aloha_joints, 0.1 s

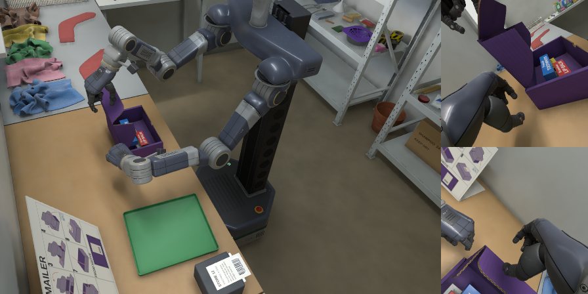R joints -17 82 -16 52 10 -99 15, 636 35 276, -4 -2 -100, 97 23 -4, 28, tips 15 17 125, 15 77 125, 7 43 74, -10 40 66, -21 39 59. L joints 14 56 -6 46 66 -95 -72, 617 130 87, 1 -41 -91, -26 88 -40, 17, tips 14 -24 124, 16 -69 125, 6 -43 74, -10 -40 66, -21 -39 60. Torso joints 533. Base. Camera 771 1018 1087, -37 -59 -72, -89 45 10
[0.243, 0.981, -0.096, 0.803, 1.146, -1.656, -1.265, 0.18, 0.014, -0.024, 0.124, 0.016, -0.069, 0.125, 0.006, -0.043, 0.074, -0.010, -0.040, 0.066, -0.021, -0.039, 0.060, -0.298, 1.439, -0.285, 0.912, 0.168, -1.728, 0.269, 0.29, 0.015, 0.017, 0.125, 0.015, 0.077, 0.125, 0.007, 0.043, 0.074, -0.010, 0.040, 0.066, -0.021, 0.039, 0.059, 0.533, 0.000, 0.000, 0.000]

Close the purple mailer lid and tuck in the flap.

[0.205, 0.935, -0.101, 0.803, 1.135, -1.595, -1.286, 0.18, 0.015, -0.024, 0.124, 0.015, -0.069, 0.125, 0.006, -0.043, 0.074, -0.010, -0.040, 0.066, -0.021, -0.039, 0.060, -0.297, 1.437, -0.285, 0.913, 0.166, -1.726, 0.270, 0.29, 0.015, 0.018, 0.125, 0.015, 0.076, 0.125, 0.007, 0.043, 0.074, -0.010, 0.040, 0.066, -0.021, 0.039, 0.059, 0.533, 0.000, 0.000, 0.000]
